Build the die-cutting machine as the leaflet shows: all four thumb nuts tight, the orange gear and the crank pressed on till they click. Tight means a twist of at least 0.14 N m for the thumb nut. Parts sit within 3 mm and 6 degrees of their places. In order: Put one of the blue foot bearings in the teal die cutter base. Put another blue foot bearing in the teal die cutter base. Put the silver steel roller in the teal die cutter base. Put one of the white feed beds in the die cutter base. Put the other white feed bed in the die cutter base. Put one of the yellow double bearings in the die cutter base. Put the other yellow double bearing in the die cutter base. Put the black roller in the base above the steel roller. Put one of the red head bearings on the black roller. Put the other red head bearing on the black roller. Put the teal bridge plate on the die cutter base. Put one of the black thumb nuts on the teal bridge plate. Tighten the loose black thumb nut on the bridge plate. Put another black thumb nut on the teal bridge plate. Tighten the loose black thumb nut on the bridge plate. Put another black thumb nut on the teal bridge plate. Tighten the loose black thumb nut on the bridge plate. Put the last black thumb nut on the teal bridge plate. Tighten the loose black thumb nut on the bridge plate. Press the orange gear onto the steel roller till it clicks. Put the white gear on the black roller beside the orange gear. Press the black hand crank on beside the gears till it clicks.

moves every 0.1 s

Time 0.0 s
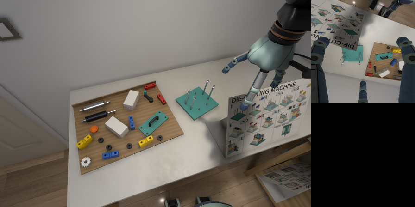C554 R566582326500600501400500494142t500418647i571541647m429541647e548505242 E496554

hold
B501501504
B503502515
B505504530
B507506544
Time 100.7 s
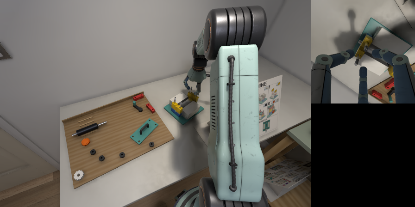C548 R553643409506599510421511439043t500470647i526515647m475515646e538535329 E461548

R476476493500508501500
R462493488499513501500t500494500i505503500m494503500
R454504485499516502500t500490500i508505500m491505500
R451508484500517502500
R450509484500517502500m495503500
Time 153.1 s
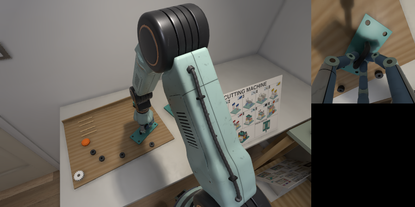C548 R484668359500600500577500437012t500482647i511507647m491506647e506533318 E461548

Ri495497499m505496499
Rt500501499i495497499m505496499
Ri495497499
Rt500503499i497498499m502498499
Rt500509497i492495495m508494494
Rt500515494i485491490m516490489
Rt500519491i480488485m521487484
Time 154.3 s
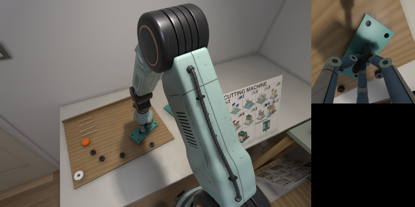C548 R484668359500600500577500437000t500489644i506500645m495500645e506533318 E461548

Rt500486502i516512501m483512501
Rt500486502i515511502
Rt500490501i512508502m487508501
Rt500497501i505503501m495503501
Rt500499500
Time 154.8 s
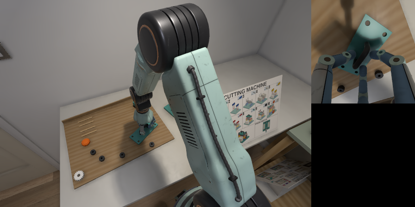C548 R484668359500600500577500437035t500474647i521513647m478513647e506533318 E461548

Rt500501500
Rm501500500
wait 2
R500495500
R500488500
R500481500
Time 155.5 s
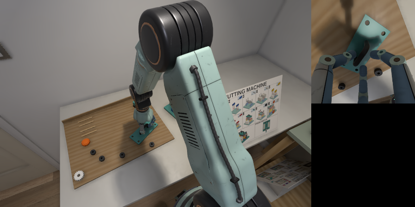C548 R484665359500600500577500437034t500475647i522513647m479513647e507531316 E461548

R500477500
R500480500
R499486500
R499493500
hold
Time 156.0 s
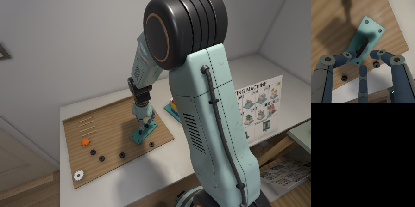C548 R484657359500600500577500437034t500475647i522513647m479513647e509527311 E461548

hold
hold
R500506500
R500513500500501500500
R500520500
R499522500
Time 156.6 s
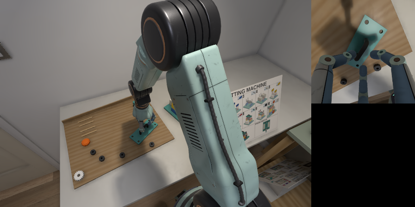C548 R484662359500600500577500436034t500475647i522513647m479513647e508529314 E461548

R500518500
R500512500
R500507500
hold
hold
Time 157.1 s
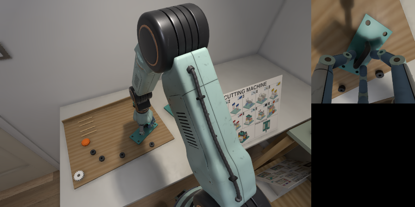C548 R484668359500600500577500436034t500475647i522513647m479513647e506533317 E461548

Rt500506500i495497500m505497500
hold
Rt500506500i495497500m505497500
Rt500506500i495497500m505497500
Rt500506500i495497500m505497500
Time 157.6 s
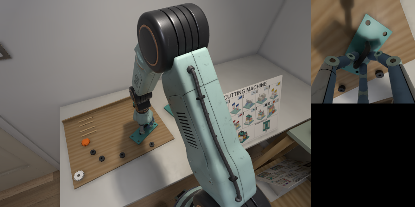C548 R484668359500600500577500436020t500482647i516509647m485509647e506533317 E461548

Rt500501500i495497500m505497500
Rt500500499i495497499m505497499
Ri494496499m506496499
Ri494496499m506496499
hold
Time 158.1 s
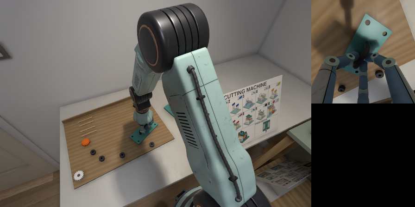C548 R484668359500600500577500436011t500481647i509506647m491506647e506533317 E461548

Ri495496499m505496499
Ri495496499m505496499
Rt500507497i493495495m507495495
Rt500514494i486491490m514491490
Rt500519490i480488484m520488484
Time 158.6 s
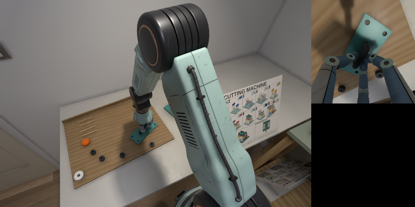C548 R484668359500600500577500436006t500482647i506504646m494504646e506533317 E461548

Rt500518491i481488486m519488486
hold
hold
R500492500
R500482500
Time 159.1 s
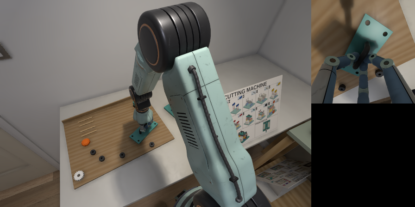C548 R484666359500600500577500436005t500483646i506504646m495504646e506532317 E461548

R500470500
R501461500
R504458503
R509460506500501500500
R521467515500503500500
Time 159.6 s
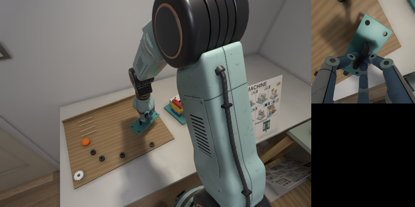C548 R487646361500600501576500435004t500483646i506504646m495504646e513522306 E461548

R533475524500504500500
R542480529500504500500
R546480532500504500500
R548480533500505500500
R547481532500505500500
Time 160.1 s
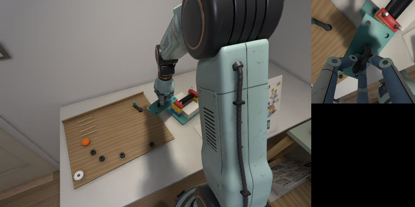C548 R511634377499600500570501429000t500489644i506500645m495501645e523520308 E461548

R547481532500505499500
R547481532500504499500
R547481532501504499500t500494503i498502502m502501502
R546482531501505500500t500500501i495500498m505499498
R539490526500504500500t500506497i487495492m513495492
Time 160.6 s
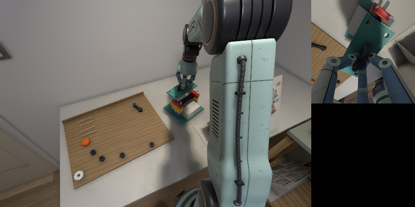C548 R536625394498600500564501423002t500486646i506502647m494501647e532524315 E461548

R530499521500503499500t500515492i480491485m520490484
R517512513
R507521505t500513493i480491486m520491486
R501522500
R500518499
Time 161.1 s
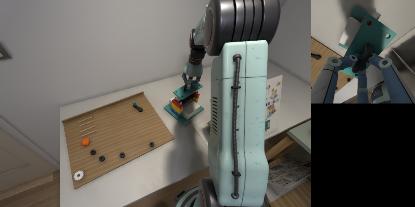C548 R543633398499600500563500422000t500489644i505500645m495500645e535529322 E461548

R500510500
hold
hold
R499499499
R500500501i481492487m519492487
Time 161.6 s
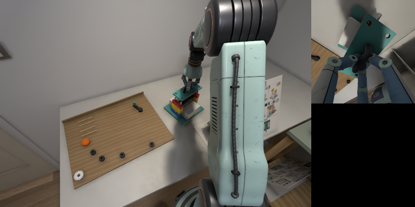C548 R543635398500600500563501422000t500489644i505500645m495500645e535530323 E461548

R501503507500502500500t500506497i489496492m511496492
R503505515500503500500t500495500i504505498m496505498
R506509528500504500500t500487502i514511501m485511501
R508513539501506500500t500486502i515511502m484511502
R509517547501508500500t500489502i514509503m486508503
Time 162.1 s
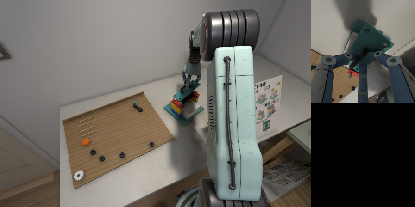C548 R546640412499600500556501417027t500476647i517510646m482510646e537538332 E461548

R510519551500508500500t500496500i507504501m493504501
R512521553500508500500t500499500m498501500
R511523550501508500500t500502500
R508526538501506500500i501500500
R505529523501504500500
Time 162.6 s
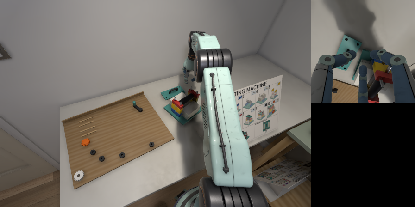C548 R551652436499600499545500411034t500475647i522512646m478512647e543570351 E461548

R502527511
R500520504
R500510501i499500500
R500504500
hold
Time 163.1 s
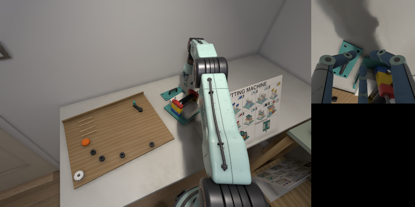C548 R551659438499600500544501410033t500475647i521512646m478512647e544578353 E461548

hold
R500497500500495500500
R500495500500489500500
R500493500500482500500
R500490500500475500500
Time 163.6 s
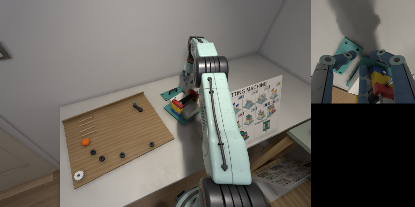C548 R551656438500600500562501421033t500475647i521512646m478512647e543577353 E461548

R500487500500469500500
R500486500500466500500
R500487500500467500500
R500489500500471500500
R500492500500479500500
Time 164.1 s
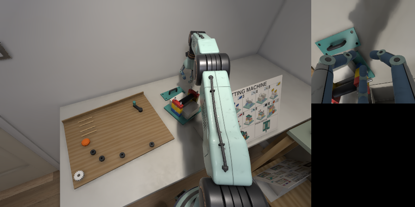C548 R551650438500600501594500467033t500475647i521512646m478512647e543574352 E461548

R500495500500486500500
R500497500500493500500
hold
hold
hold
R496502499500505500500
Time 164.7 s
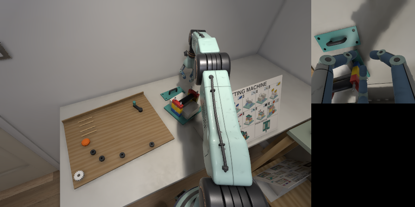C548 R551649438500600501597500476033t500475647i521512646m478512647e543574352 E461548

R491505497500510500500
R483507495500517500500
R477510494500524500500
R473512493500529500500
R470513492500532500500
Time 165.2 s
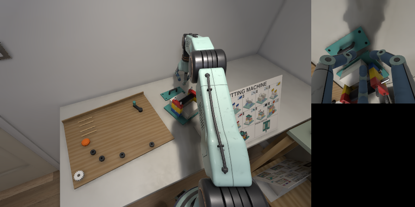C548 R541653436500600501582501443033t500475647i521512646m478512647e538570351 E461548

R472512492500531500500
R475511493500528500500
R481508495500520500500
R488505497500513500500
R494502499500506500500
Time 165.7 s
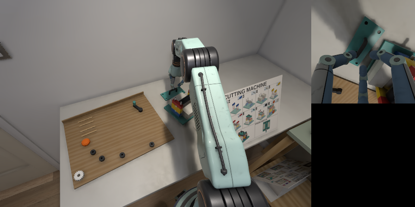C548 R530658433500600501550500413033t500475647i521512646m478512647e532568350 E461548

hold
hold
hold
R500507500
R500514500499500500500
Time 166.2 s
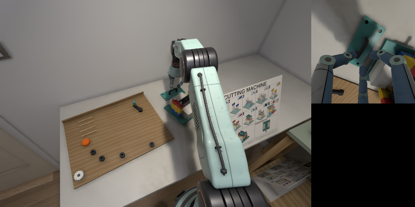C548 R529661432500600500548500413033t500475647i521512646m478512647e531569350 E461548

R500520500
R500521500
R500518500
R500513500
R500507500
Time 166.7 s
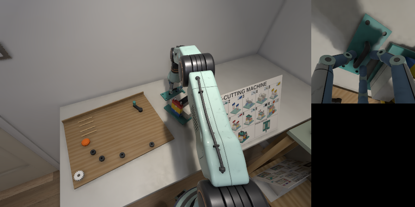C548 R529670432500600499548499413033t500475647i521512646m478512647e531575352 E461548

hold
hold
Rt500506500i496498500m504498500
R500500500
Rt500506500i496498500m504498500
Rt500506500i496498500m505497500
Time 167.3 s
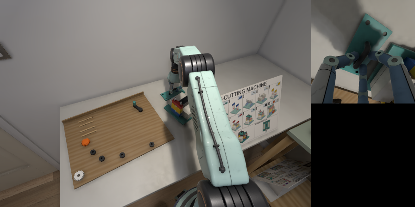C548 R529670432500600500548500413024t500482647i517510646m482510647e531575352 E461548

Rt500506500i496498500
Rt500500499i496498500m505497500
Rt500499499i496497500m505497500
Ri496497500m505497499
Ri496497500m505497499
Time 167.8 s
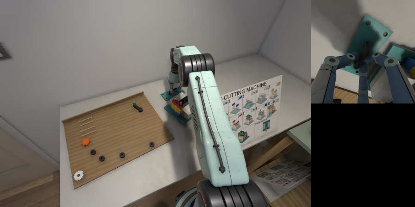C548 R529670432500600500548500413015t500482647i512508647m488507647e531575352 E461548

Ri495497500m505497500
Ri495497500m505497500
Ri495496500m505496500
Ri494496499m506496499
Rt500504498i495496496m506496496
